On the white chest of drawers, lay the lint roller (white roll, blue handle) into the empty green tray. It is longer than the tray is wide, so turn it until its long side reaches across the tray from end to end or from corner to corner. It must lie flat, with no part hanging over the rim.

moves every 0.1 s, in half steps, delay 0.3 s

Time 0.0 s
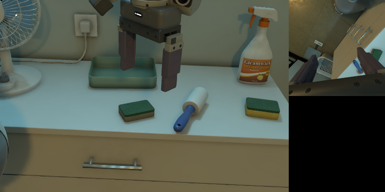C530 R502566387500600500432500573094e437453380

hold
R504504510
R512510526500496498500
R525520550502494498500
R537532575504490496500
R548542597504488496500
R554548611504486496500
R556550619506486496500
R558550623506484494500
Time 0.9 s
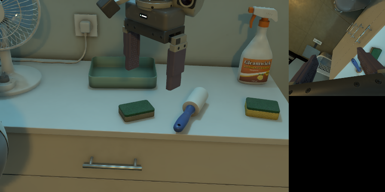C530 R505570395501600501429500571094e444456383

R558552623506484494500
R560552625506484494500
R560552623506486494500
R560552623506486494500
R558552623508486494500
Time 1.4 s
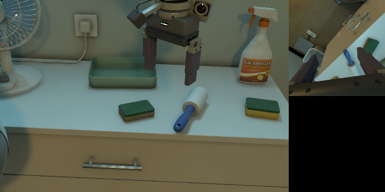C530 R517580419503600504422500563094e457467393

R558554623508484494500
R558556621508484494500
R558560621506484494500
R556566615506484496500
R554576611508484496500
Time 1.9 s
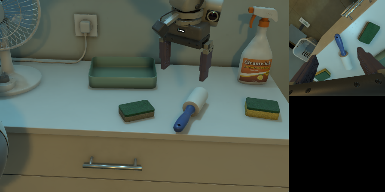C530 R527589441505600508417500556094e466479402

R546580593508486496500
R535582573506488494500
R523574548506490496500
R515560528
R508542512504496498500
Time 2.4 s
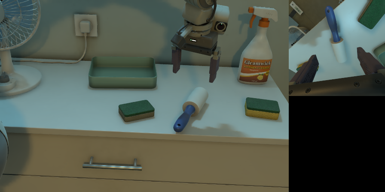C530 R537603464506599513411499547094e475500415

hold
hold
R500502500500500498500
hold
hold
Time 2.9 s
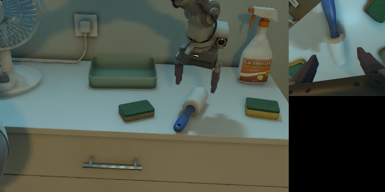C530 R540614470507599516409499542094e478512418

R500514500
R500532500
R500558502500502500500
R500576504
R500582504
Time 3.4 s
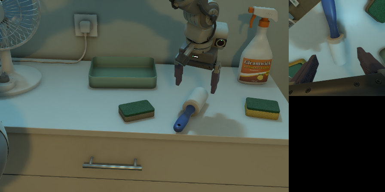C530 R540616470507599516409500542094e478513419

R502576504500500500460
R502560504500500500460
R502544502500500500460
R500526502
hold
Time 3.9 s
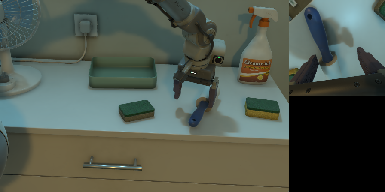C530 R540629471507599515410500543094e480523421

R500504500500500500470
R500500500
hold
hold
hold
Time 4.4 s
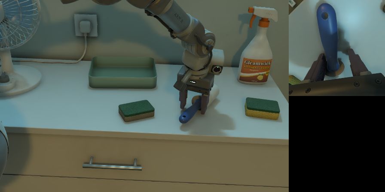C530 R541634471507599515410500543054e480529422

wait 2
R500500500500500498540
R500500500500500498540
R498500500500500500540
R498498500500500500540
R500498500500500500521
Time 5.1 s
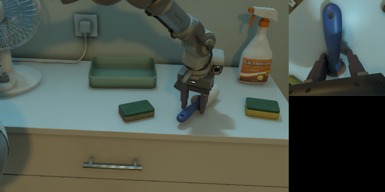C530 R541634471507599515410500543047e480528422

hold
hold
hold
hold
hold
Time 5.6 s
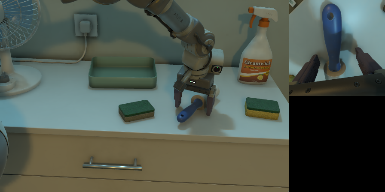C530 R541634471508599515410500543090e480528422

R504498506502504500500
R514494518506512498500
R527492530510520496500
R539492541514526492500
R541496541512526492460
R535502537508518494460
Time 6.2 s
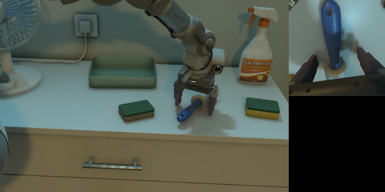C530 R542634473508598517411500546093e480529422

R522504526504510496460
R512502514
R506500506502500498473
hold
R500500500500500500494
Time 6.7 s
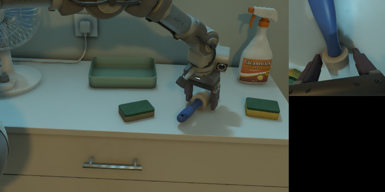C530 R549634480515597521418500557054e478537426

R500500500
hold
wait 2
R500480500
R498458500
R498424502
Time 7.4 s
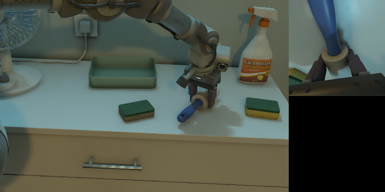C530 R549634480515597521418500557051e478538426

R490400506500502500500
R472390523500506500500
R449398543500512500500
R425426565500516502500
R407456580500518502500
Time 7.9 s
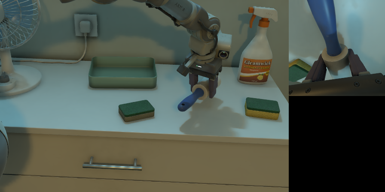C530 R548623481515597521418500558051e478529425

R398480590500518502500
R394492592500518500500
R392496594498518500500
R390496594498518500500
R390500594500518500500
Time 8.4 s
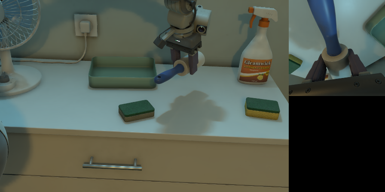C530 R532611494517597520425500566051e470511433

R392500594500518500500
R394506592500518500500
R396510592500518500500
R406516582500518500500
R417518570500516500500
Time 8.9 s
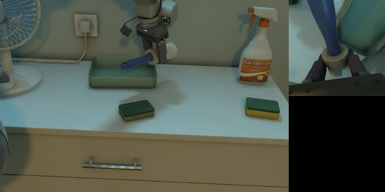C530 R509611514519597517435500576051e453508450

R437518553
R455514539500508500500
R474508522
hold
hold
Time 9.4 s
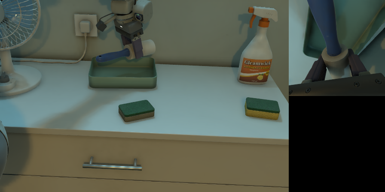C530 R493615528521597514443500582051e441512460

hold
hold
R500516500
R500534500
R500558500
R500570498
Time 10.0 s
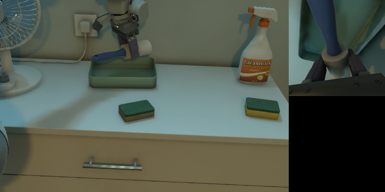C530 R491616529521597514444500583051e440514461

R500570498
R500562498
R498548500
R498534500502500500522
R498518500
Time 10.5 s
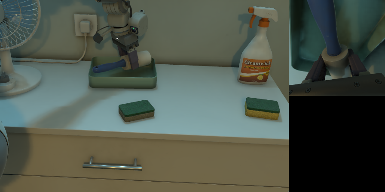C530 R491627529521597514444500583051e441521462

hold
hold
R500500500
hold
hold
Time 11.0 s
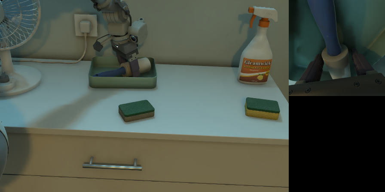C530 R491633529521597515444500583073e442527462

hold
R500476500
R498448500500500500521
R498408498
R494382492
R486372478
R473378460e481368464
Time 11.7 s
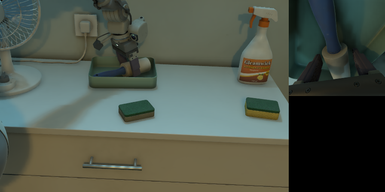C530 R491630529521597515444499583073e442525462

R465402449
R465432447
R475462460
hold
R494494490
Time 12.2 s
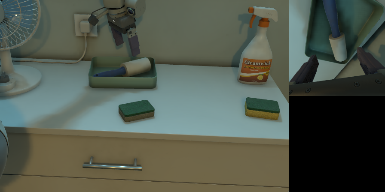C530 R488608525521596515444499583094e439502457

hold
hold
hold
hold
hold
